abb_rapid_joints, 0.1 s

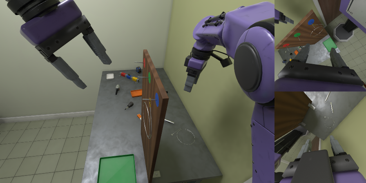R joints 156 -8 -29 87 47 -92 -39, 501 -365 464, -2 3 -100, 61 -79 -3, 65. L joints 159 19 56 79 25 -104 113, 403 3 642, -7 -43 -90, -55 77 -33, 69. Torso joints 819. Base. Camera 133 -23 786, 75 -21 -63, -27 -96 0
T_ROB_R: MoveAbsJ [156.3,-8.1,-28.7,87.3,46.9,-92.3,-39.0], vmax, fine, tool0;
T_ROB_R: g_MoveTo 65.0;
T_ROB_L: MoveAbsJ [159.2,18.7,55.7,78.9,25.0,-104.2,113.1], vmax, fine, tool0;
T_ROB_L: g_MoveTo 69.0;
Set_torso [818.5];
Set_base [0.0,0.0,0.0];

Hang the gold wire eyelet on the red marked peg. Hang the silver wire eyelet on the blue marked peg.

T_ROB_R: MoveAbsJ [151.4,-5.5,-25.9,91.7,42.4,-79.0,-58.6], vmax, fine, tool0;
T_ROB_R: g_MoveTo 60.0;
T_ROB_L: MoveAbsJ [157.2,25.2,57.5,87.3,21.4,-91.8,118.1], vmax, fine, tool0;
T_ROB_L: g_MoveTo 65.0;
Set_base [0.2,0.0,0.0];
